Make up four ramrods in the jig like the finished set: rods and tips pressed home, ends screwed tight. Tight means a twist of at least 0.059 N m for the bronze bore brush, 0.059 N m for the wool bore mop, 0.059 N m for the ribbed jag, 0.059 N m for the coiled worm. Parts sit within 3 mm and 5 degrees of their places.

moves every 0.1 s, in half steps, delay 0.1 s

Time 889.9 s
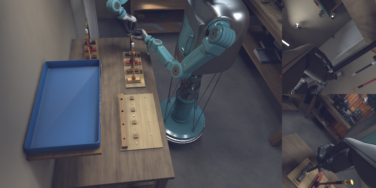C551 R492718564500600500597500524005t515536625i524556626m506557626e516652602 L491726569401500515485511402003t511478626i520461611m505459611e567719473

Rt500503499i499498499m500499499
Rt501507497i499498498m500497497
Rt501510496i499498498m500496497
R500500500500528500500t501507497i499499499m500497498
R502500501500574500500t500506498m500496498e510506538
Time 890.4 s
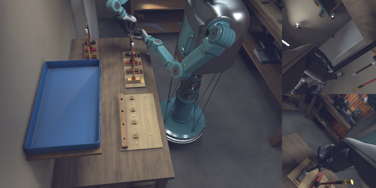C551 R492718564500600500597500522002t515538624i524553625m506557625e516652602 L491726569401500515485511402003t511478626i520461611m505459610e567719473

R501500503500604500500
R501500503500612500500m500495498e530500578
R500500500500612500500t502507497i500498499m499494497
R500500500500612500500t502508497m499494497e550492588
R502500501500612500500t502509497m499493497
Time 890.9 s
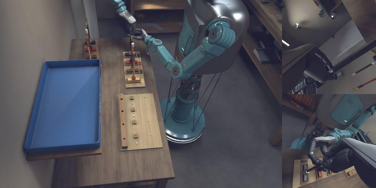C551 R492718564500600501575501433002t515538624i523553625m506558625e522653619 L491726569401500516485511402003t511478626i520461611m505459610e567720473

R502498501500612500500
R502498501499606502500i499498499e558480567
R500500500499598502500
R498500499500590500500e537462534
R498500499498578499500
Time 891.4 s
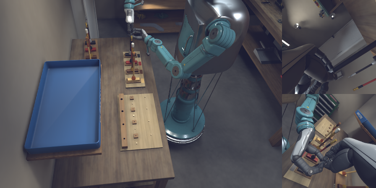C551 R493718565500600501487501401000t515540623i524553625m505557625e537648638 L491726569401500516484511402003t511478626i520461611m505459611e567720473

R501498498497566501500
R501500498500562500500e513490511
R501500498500564500500t501503499i500499500m500495498e509516513
R500500500500570500500e508540511 Le495498497
R497500501500574500500t501504499e500550504
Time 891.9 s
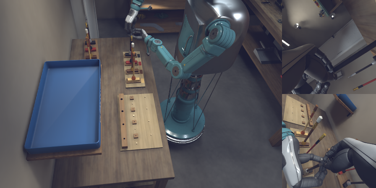C551 R493718564501600501432501427001t515539623i524553625m505557625e542644642 L491726569401500516485511402003t511478626i520461611m505459610e567720473

R496500500500584500500t501506498m500495497
R496500498499598502500t501507498i499498499m500494497
R496500498501608503500
R497500501502614501500
R497498501500614500500e430512409
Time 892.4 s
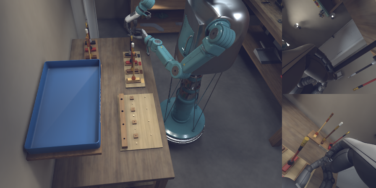C551 R493718564500600500400500504000t515539624i524553624m506556625e535653636 L491726569401500515485511402003t511478626i520461611m505459611e567719473

R497500501500614500500t501508498e437506408
R499500502502614501500e445490405
R499500502503614499500e454464405
R499500502503592499500e470456427
R499498502502548501500
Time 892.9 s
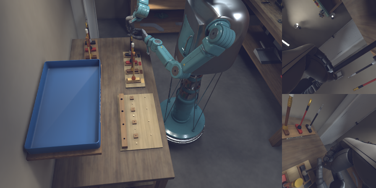C551 R492718564500600500458500591001t514539624i523552624m506556625e518649608 L491726569401500515485511402003t511477625i520461611m505459611e567719473

R501498503500514500500
R501500503500502500500
hold
hold
R499500502t501505498i500499500m500497498
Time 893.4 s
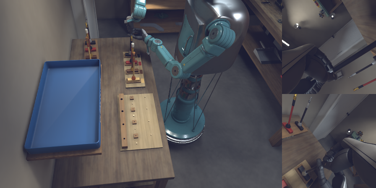C551 R492718564500600500464500593001t514539624i523552624m506556625e517649607 L491726569401500516485511402002t511477625i520461611m505459611e567719473

Rt500501500i500499500m500499500e500488496
R499498502t500499500i500501500m500501500
R499498502t500499500i500502500m500502500
Rt500498500i500503500m500503500
Rt500498500i500504500m500503500
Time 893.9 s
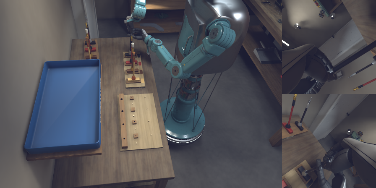C551 R492717564500600500464500593005t514536624i524554625m506557625e517647606 L491726569401500515485511402002t511477625i520461611m505459611e567719473

Rt501496499i500507500m500504500
Rt501496499
Rt501497500i500505501
hold
R500500500500480500500e504482506
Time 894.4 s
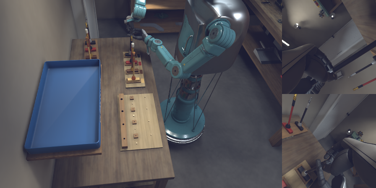C551 R492717564500600500464500593016t515531624i524562625m506562625e517647607 L491726569401500515485511402002t511477625i520461611m505459611e567719473

R500500500500436500500m501501500
R500500500498402499500
R502500501498388499500t500501500
R502500501500388500500
R502500501500388500500e562492591
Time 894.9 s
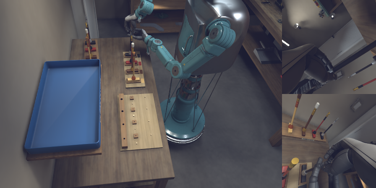C551 R492718564500600500411500545017t515531624i524562625m507563625e522643618 L491726569401500516485511402002t511477625i520461611m505459611e567719473

R502500501500388500500
R502500501498388499500e568494574
R501500503498396499500
R497498501497414501500
R497500501497430501500e519476512
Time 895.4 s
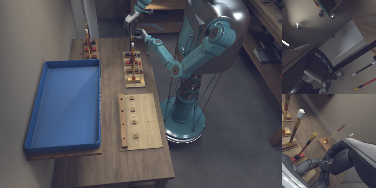C551 R493718564501600501413501450016t515532624i524562625m507563625e538641638 L491726569401500516485511402002t511477625i520461611m505459611e567719473

R497500501498436499500
R497498501500442500500e497482492
R496498500499446502500e497514501
R497500501500446500500e498538508
R500500500500446500500e494548508
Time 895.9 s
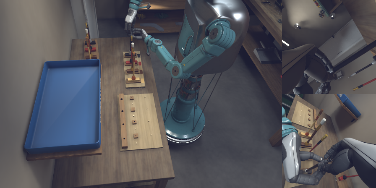C551 R492718564500600500452500412016t515532624i524562625m507563625e540638639 L491726569401500515485511402002t510477625i520461611m505459611e567719473

R502502501500436500500e489560499
R502500501500420500500e475556483
R500500500500406500500
R498500499500396500500
R499500497500390500500
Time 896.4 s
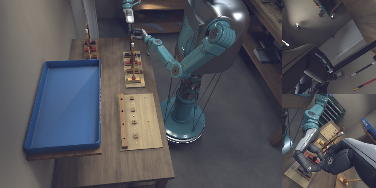C551 R492718565500600500521500402016t515532624i524562625m507563625e535651636 L491726569401500515485511402002t510477625i520461611m505459611e567719473

R501500498500388500500e440510418
R500500500500386500500
R497500501502386501500e452496409
R498502499502386501500e462486411
R500500500501388503500
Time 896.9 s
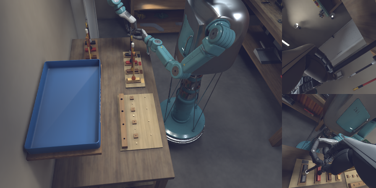C551 R492718564500600499595499468016t515532624i524562625m507563625e520654615 L491726569401500515485511402002t510477625i520461611m505459611e567720473

R499500502503402504500e480484441
R497500501504442502500
hold
R499500502
hold
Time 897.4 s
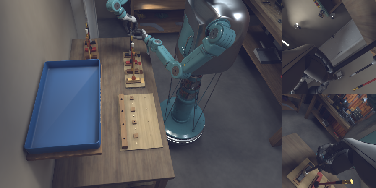C551 R492718564500600500597500524016t515532624i524562625m507563625e516652602 L491726569401500515485511402002t510477625i520461611m505459611e567719473

R499500502500500500500t500504500i500496500m500497500
Rt500505500i500495500m500496500
Ri500494500m500496500
Rt500504500i500494500m500496500
Rt500504500i500494500m500501500
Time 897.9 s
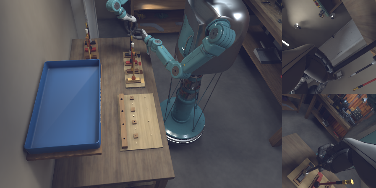C551 R492718564500600500597500524007t515536624i524557626m507559625e516652602 L491726569401500515485511402002t510477625i520461611m505459611e567719473

Rt500504500i500494500m500501500
Rt500501499i500498499m500498499
Rt500505498i499498498m499496499
R500502500500514500500i499498498m499495499
R500502500500554500500t501506498
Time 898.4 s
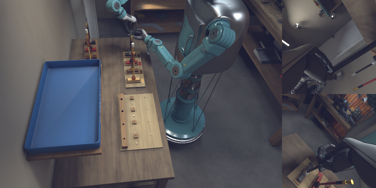C551 R492718564500600500597500523002t515538624i523551626m506559625e516652602 L491726569401500515485511402002t510477625i520461611m505459611e567719473

R502500501499594502500
R501500503500610500500e528502574
R502500501500612500500m500495498
R500500500500612500500t500506498e547492589
R500500500498612499500i499498499
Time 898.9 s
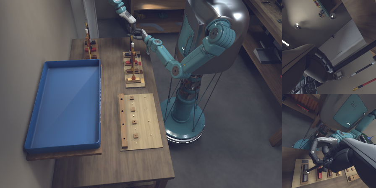C551 R492718565500600501580501440001t515539624i524552625m506559626e521653617 L491726568401500515485511402002t510477625i520461611m505459610e567719473

R500500500500612500500m500494497
R500500500500610500500t500507498e560482573
R500500500499602502500m500493497
R498500499499594502500t501508498e544464542
R498500499499582502500
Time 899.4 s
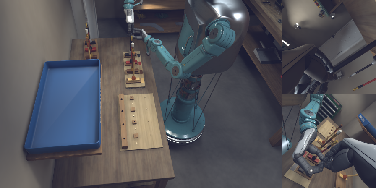C551 R493718565500600501494501400000t515540624i523551625m507559626e536649637 L491726569401500516484511402002t511477625i520461611m505459611e567719473

R498500499499570502500
R498500499500562500500e512484508
R500500500500562500500e508510511
R497500501500568500500
R497500501500574500500
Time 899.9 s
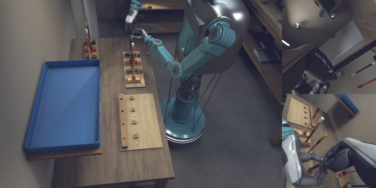C551 R493718564501600500436501423000t515540624i523552625m507559626e542644641 L491726569401500516484511402002t511477625i520461611m505459611e567719473

R496500500500578500500
R496500500502592501500t500508497i500498500m499492496
R496500500501606503500
R496500500501612503500
R496500500500614500500e429510415
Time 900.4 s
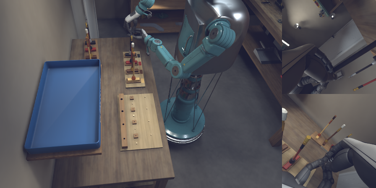C551 R493718564500600500400500496000t515539624i524551625m506557625e535649636 L491726569401500516484511402002t510477625i520461611m505459611e567719473

R496500500502614501500
R497500501502614501500e444514407
R499500502503614499500e455496412
R499500502503606499500e464470415
R499500502503568499500e480470445
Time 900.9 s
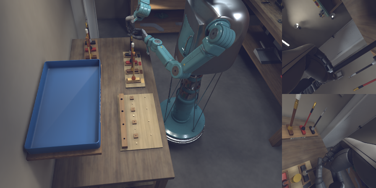C551 R492718564500600499445501584000t515539624i524550625m506556624e520651614 L491726569401500516484511402002t510477625i520461611m505459611e567719473

hold
hold
Rt500510497i500501500m500495498
hold
Rt500505499m500498499
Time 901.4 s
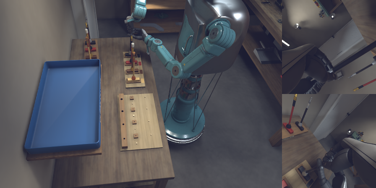C551 R492718564499600500463500593000t515539624i524551625m506556624e517648607 L491726569401500516484511402002t510477625i520461611m505459611e567719473

Rt500499500i500499500m500499500e500486496
Ri500501500m500501500
Rt500499500m500502500
R500500500t500499499i500503500m500503499
Rt500498499i500504500m500503499
